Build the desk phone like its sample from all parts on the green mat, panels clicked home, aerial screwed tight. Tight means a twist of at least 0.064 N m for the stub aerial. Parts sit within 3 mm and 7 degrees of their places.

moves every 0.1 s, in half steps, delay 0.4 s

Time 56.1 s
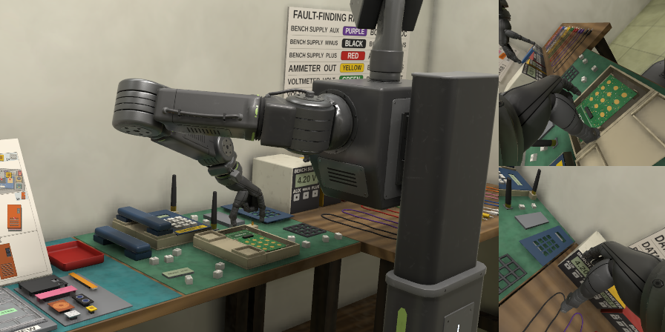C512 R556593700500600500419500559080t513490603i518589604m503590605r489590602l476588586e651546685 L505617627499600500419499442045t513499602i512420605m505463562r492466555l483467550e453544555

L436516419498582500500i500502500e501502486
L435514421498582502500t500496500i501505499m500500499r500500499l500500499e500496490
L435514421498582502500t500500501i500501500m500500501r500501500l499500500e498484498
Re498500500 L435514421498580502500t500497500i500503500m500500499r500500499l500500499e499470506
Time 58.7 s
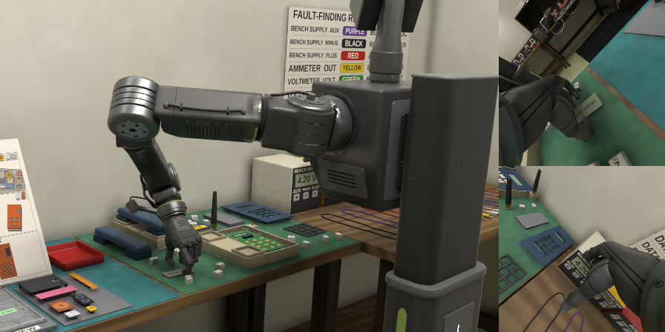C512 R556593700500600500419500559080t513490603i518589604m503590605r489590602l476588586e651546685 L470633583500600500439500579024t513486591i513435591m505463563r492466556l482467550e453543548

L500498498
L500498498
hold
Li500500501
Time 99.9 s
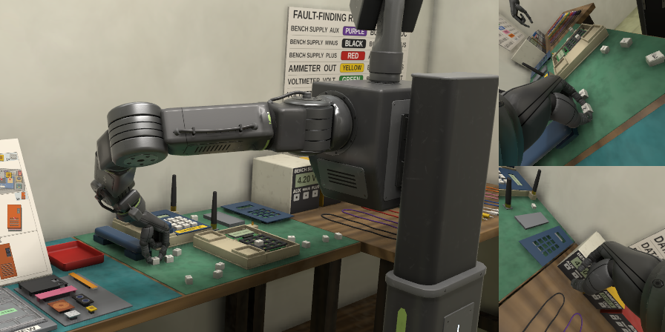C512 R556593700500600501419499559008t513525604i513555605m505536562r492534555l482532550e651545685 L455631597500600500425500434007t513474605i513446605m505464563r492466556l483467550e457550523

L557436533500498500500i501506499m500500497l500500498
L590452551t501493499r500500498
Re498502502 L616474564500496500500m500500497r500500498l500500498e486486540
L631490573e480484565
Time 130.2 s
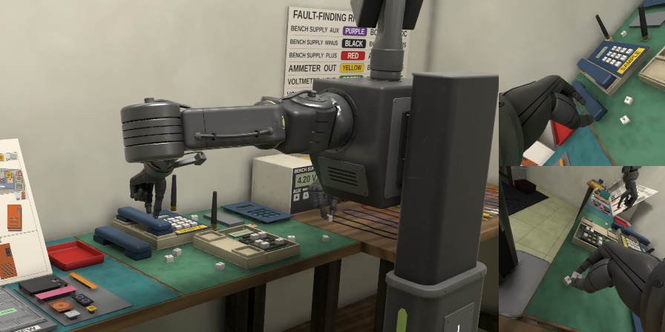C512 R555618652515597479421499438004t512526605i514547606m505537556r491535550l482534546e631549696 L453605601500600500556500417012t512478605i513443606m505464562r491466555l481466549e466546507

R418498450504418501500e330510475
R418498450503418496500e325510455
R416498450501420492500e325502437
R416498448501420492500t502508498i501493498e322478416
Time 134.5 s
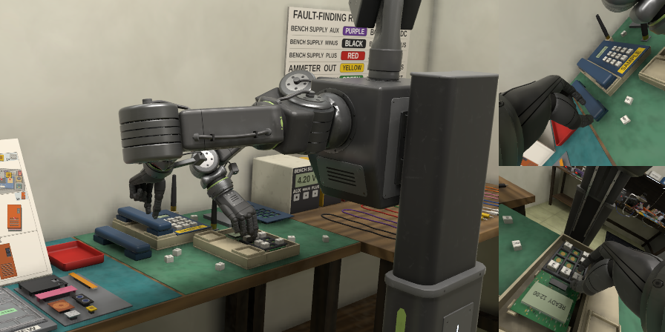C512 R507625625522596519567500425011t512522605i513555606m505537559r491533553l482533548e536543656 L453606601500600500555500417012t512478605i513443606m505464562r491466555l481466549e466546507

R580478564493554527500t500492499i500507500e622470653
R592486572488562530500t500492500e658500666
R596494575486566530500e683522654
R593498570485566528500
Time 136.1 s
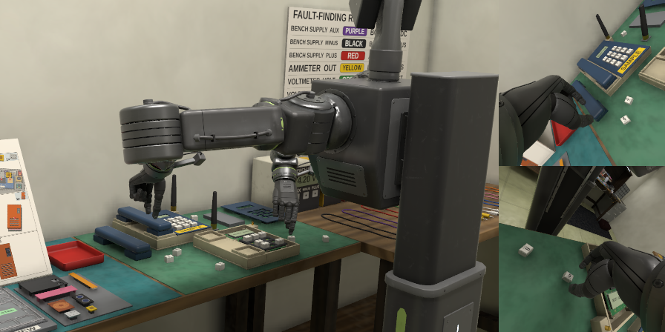C512 R533625646500600500507500400021t512516605i513562605m505537563r491533555l482532550e584542697 L453606601500600500555500417012t512478605i513443606m505464562r491466555l481466549e466547507

R514520499500486500500
R514528499i500496500e485514495
R508530499t501503499e487514495 Le497498504
R504520499502498500500t501506499i501494499m500500498r500501498l500501498e492512499
Rt500504500i500496500m499500500r500501500l500501500e496510499
Ri500496500m500500501r500500501
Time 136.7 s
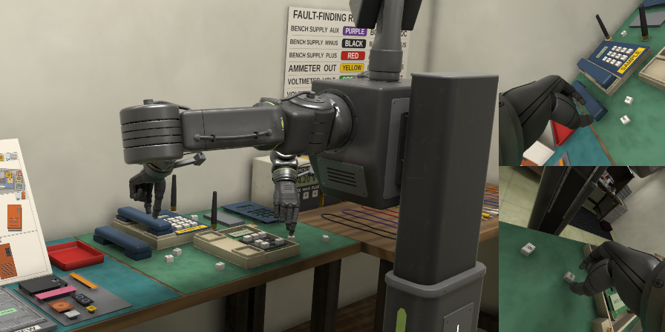C512 R533627646500600500511500401015t512520605i512560605m505537563r491533555l482532550e584543697 L453606601500600500555500417012t512478605i513443606m505464562r491466555l481466549e466547507

Rt500502501i500497501m500500501
R502500500t500504500i500496500
Rt500505500i501495500
Rt500506500i501494500
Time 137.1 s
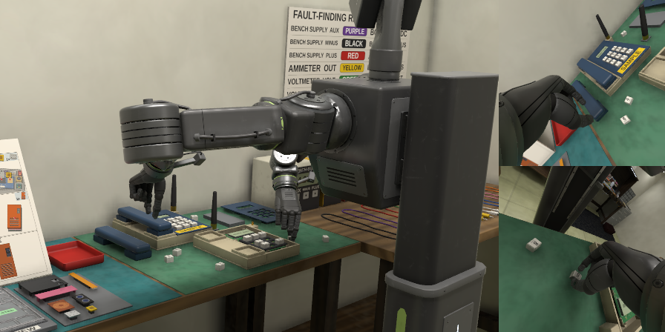C512 R534631646500600500514500401007t513526604i513555605m505536561r491534554l482533549e582545697 L453606601500600500556500417012t512478605i513443606m505464562r491466555l481466549e466546507

Rt500504499i500495499m500500499r500500499
Rt500506497i500493497m500500497r500500498l500500498
R502498500i501494497r500500497
R502480498m500500497l501500498
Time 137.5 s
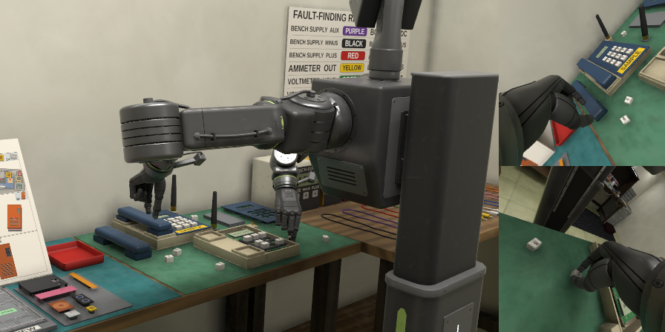C512 R534631646500600501514501401003t513528605i513552606m505536563r491534556l482533550e582545697 L453606601500600500556500417012t512478605i513443606m505464562r491466555l481466549e466546507

R501458496500502500500t501506498m500500497r500500498l501500498e508474501
R498444489500512500500e512464502
R493444480500528500500m500500498r500501498l500500498e512456500
R491456474500550500500e526472505
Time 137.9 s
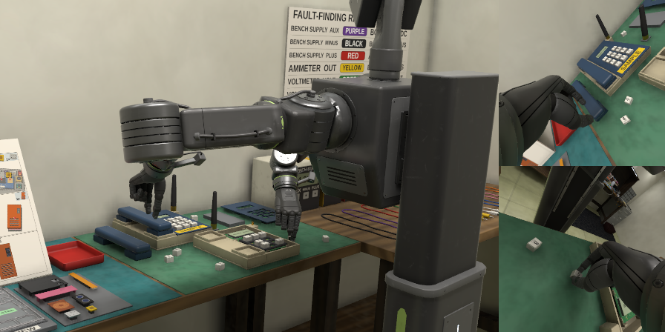C512 R534631646500600501514501401002t513529604i513550605m505537560r491534554l482533548e582545697 L453606601500600500556500417012t512478605i513443606m505464562r491466555l481466549e466546507

R489472472498568500500
R489486473498578502500e529480505
R489494473500582502500e516476501
R489498473500580502500e501468496
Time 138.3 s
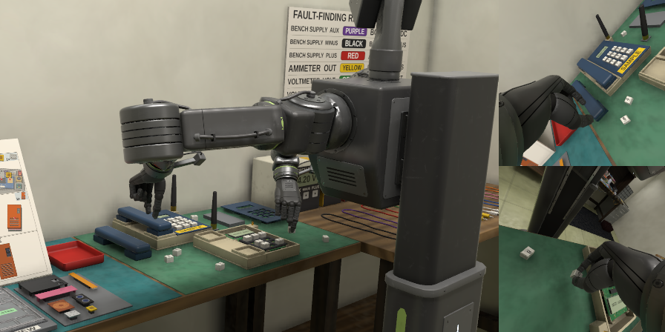C512 R533623645500600501508501400002t513529604i513550605m505537557r492534551l482533546e584540697 L453605601500600500555500417012t512478605i513443606m505464562r491466555l481466549e466546507

R491498472500576502500e493470495
R494496468496572499500e509518504
R492496466496576501500
R489498470498582502500
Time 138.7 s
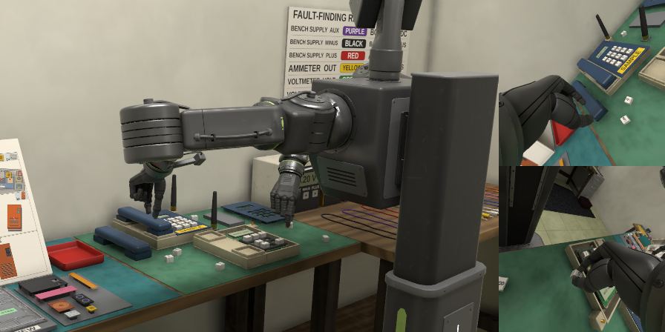C512 R531620641500600501467501405002t513529604i513550605m505537557r492534551l482533546e588536698 L453605601500600500555500417012t512478605i513443606m505464562r491466555l481466549e466546507

R484498475501588504500
R482498476501590504500
R482498474501590504500
R483498472501590504500e447580478
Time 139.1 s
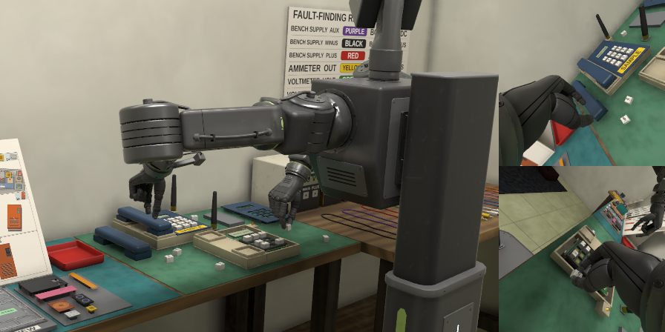C512 R530620635502600501432502427002t513529604i513550605m505537557r492534551l482533546e589537698 L453606601500600500555500417012t512478605i513443606m505464562r491466555l481466549e466546507

R485498471502588502500e416556468
R486498467500586502500e375500461
R486498465500580502500e321400436
R488500467502578500500e286314395
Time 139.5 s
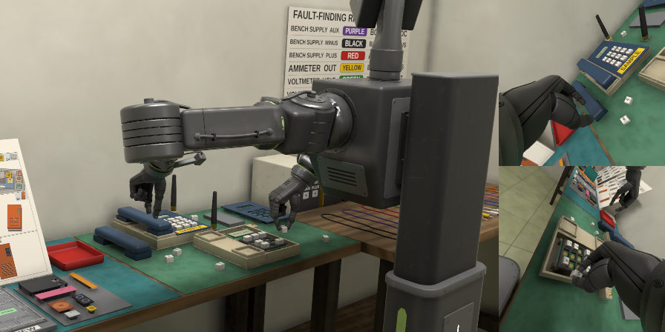C512 R527620631501600500405501468002t513529604i513550605m505537557r492534551l482533546e591557698 L453605601500600500556500417012t512478605i513443606m505464562r491466555l481466549e466546507

R486500475504580499500e291290345
R488500479506584499500e331326324
R489502482506586499500e379382329
R491506482504576499500e420434361
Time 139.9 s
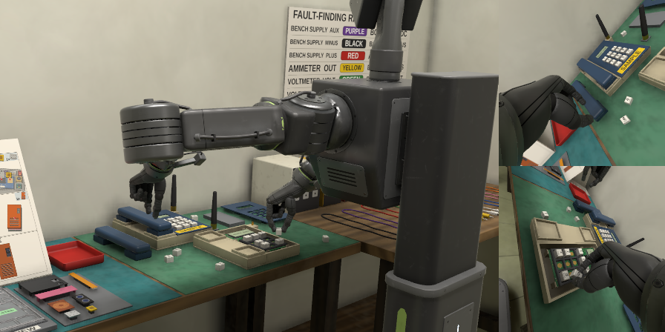C512 R525620625500600498401501516002t513529604i513550605m505537557r492534551l482533546e574560692 L453605601500600500556500417012t512478605i513443606m505464562r491466555l481466549e466547507

R494516487504552499500e450476407
R498520491
R501516496
R502508500500502500500
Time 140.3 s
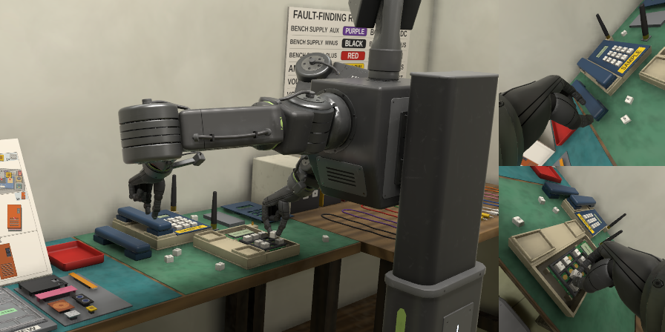C512 R522620621500600499418500558002t513529604i513550605m505537557r492534551l482533546e544531667 L453606601500600500556500417012t512478605i513443606m505464562r491466555l481466549e466546507

R502502500
hold
hold
hold
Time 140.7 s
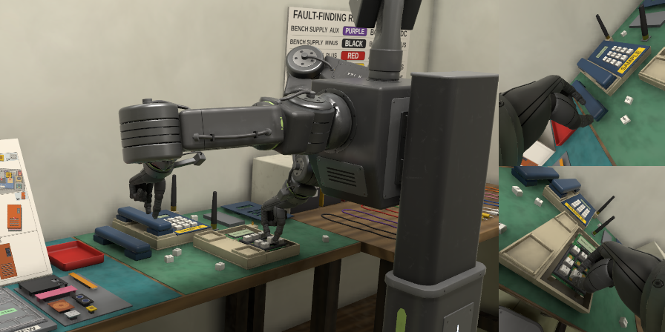C512 R521623619500600500434500575002t513529604i513550605m505537557r492534551l482533546e538528655 L453606601500600500556500417012t512478605i513443606m505464562r491466555l481466549e466546507

hold
R506500501
R508502499t502506499i500495499m500500499r500501499l500501499
R508506499
R504508501t501505499i500496499
R502508500t500501499i501498499r500499500l500499500
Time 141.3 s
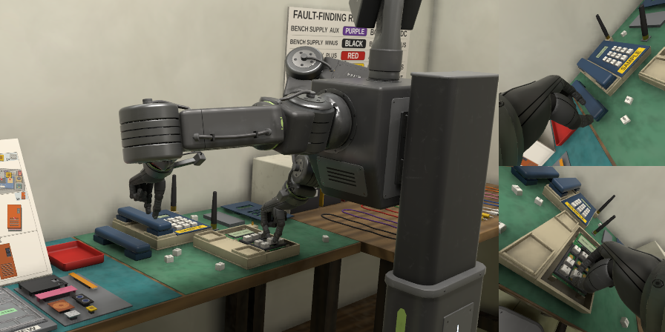C512 R521623619500600500434500575002t513529604i513550605m505537557r492534551l482533546e538529656 L453606601500600500556500417012t512478605i513443606m505464562r491466555l481466549e466546507

Rt499499500i500500499m500500501r500499501l500499501
Rt499498500i500501500
Rt500498500i500502500
Rt500498500i500502500
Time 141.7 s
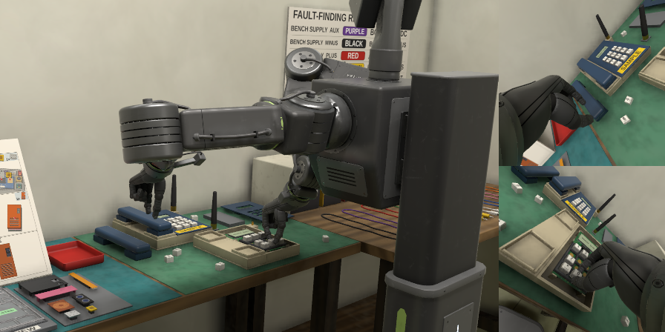C512 R521624619500600500434500575002t514529605i513551605m505537556r492535550l482534545e537529655 L453606601500600500556500417012t512478605i513443606m505464562r491466555l481466549e466546507

hold
Rt500498500m500500502r500500502l500500501
R504496501m500501503l501500503
R504476501i500501500e506478499
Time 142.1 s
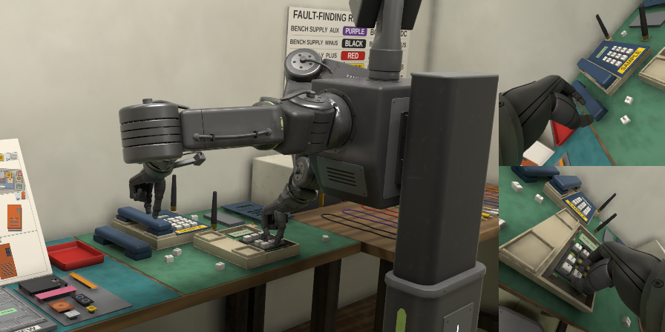C512 R521625619500600500434500575005t513527604i513552605m505537557r492534551l482533546e537530655 L453606601500600500555500417012t512478605i513443606m505464562r491466555l481466549e466546507

R504450499m500500502r500500502l501500503e515456507
R502414498m500500502e529428509
R502386500t499496500i499503500r500500502e545408519
R500364502t499492500i499508500e561396523
R496358509502496500500t500492500m500500501
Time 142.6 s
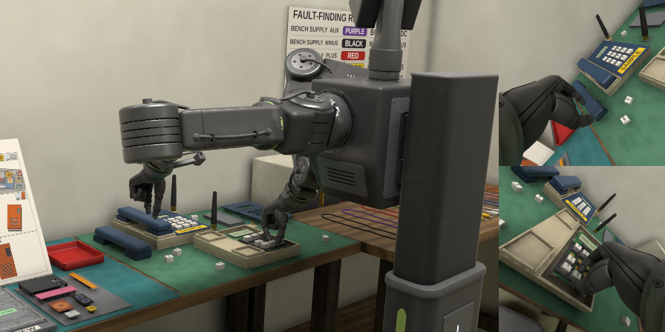C512 R521624619500600500434500575008t513524604i513554605m505537559r492534553l482533548e537529655 L453606601500600500556500417012t512478605i513443606m505464562r491466555l481466549e466546507

R473384536506482501500t500495500i500505500e584410540
R448418570510462500500m500499501e591426545
R425456598516446501500e587454557 L502498500
R414476612518436501500e579496578
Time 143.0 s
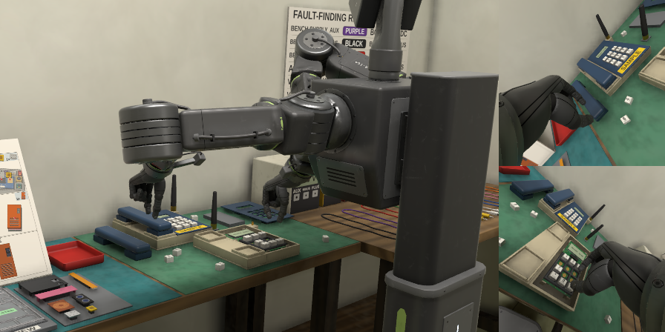C512 R521608619500600500434500575014t512521604i513558605m506537561r492534555l483533550e544516658 L453606601500600500555500417012t512478605i513443606m505464562r491466555l481466549e466546507

R411490618520432504500e574538597
R410496622520430504500
R412500624522430502500
R410500624523430498500e536520537
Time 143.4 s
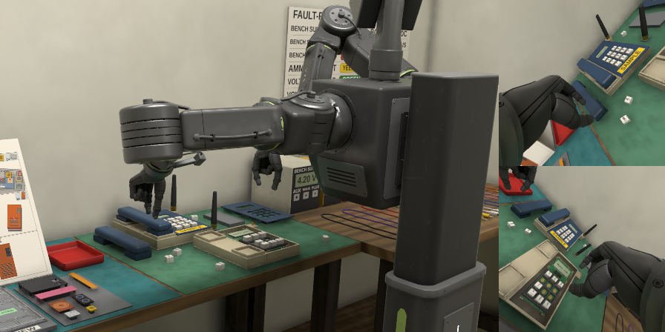C512 R514592628499600505422497563021t512516604i513563605m506537562r492534555l483533550e558502665 L453605601500600500555500417012t512478605i513443606m505464562r491466555l481466549e466546507

R410500622523430496500e520520526
R410500622523430494500e506534523
R413500618523432494500e495552528
R415500616523436494500e485570528
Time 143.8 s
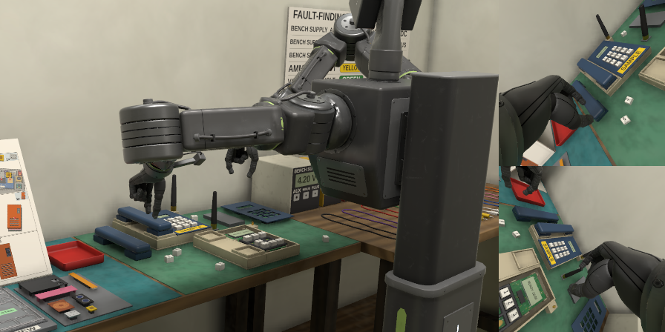C512 R498591647495599514404492528021t512516604i513563605m506536562r492534555l483533550e569508679 L453605601500600500555500417012t512478605i513443606m505464562r491466555l481466549e466547507

R424520604521444498500
R435550588516456499500
R456588559510472500500
R478616532
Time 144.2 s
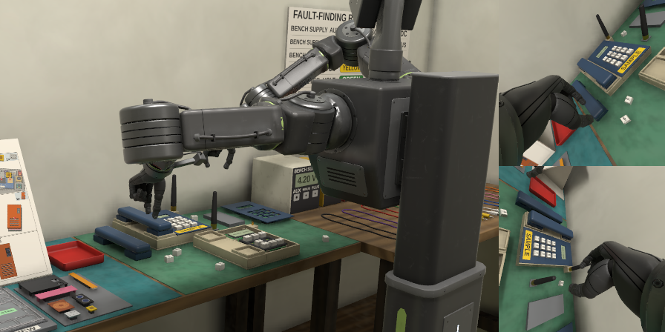C512 R483591667492597524401495487021t512516604i513563605m506536562r492534555l483533550e571512683 L453606601500600500556500417012t512478605i513443606m505464562r491466555l481466549e466546507

R494628511
R502630500502498502500
R504612499
R504588499
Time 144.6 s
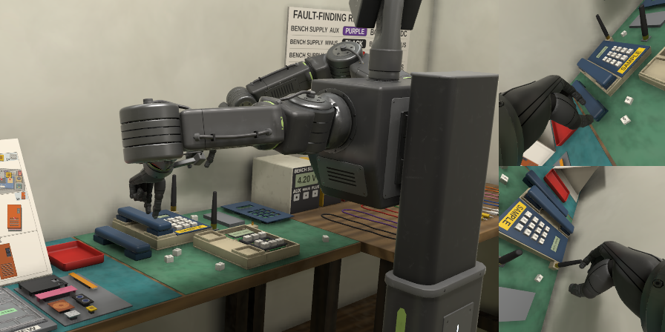C512 R471597682487594531408500460021t512516604i513563605m506536562r492534555l483533550e566527687 L453605601500600500556500417012t512478605i513443606m505464562r491466555l481466549e466546507

R504554499
hold
hold
hold
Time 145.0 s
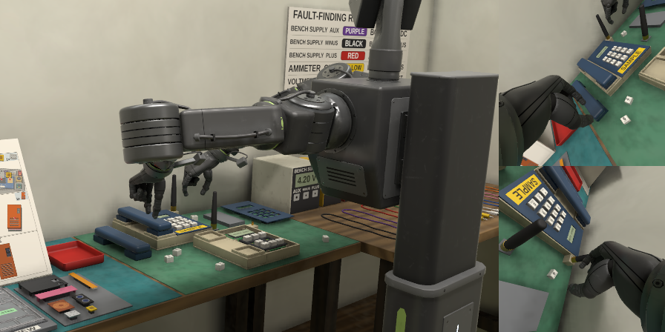C512 R470618684486594531409500458021t512516604i513563605m506536562r492534555l483533550e562540687 L453605601500600500556500417012t512478605i513443606m505464562r491466555l481466549e466546507

R502500498
R502500498
hold
hold
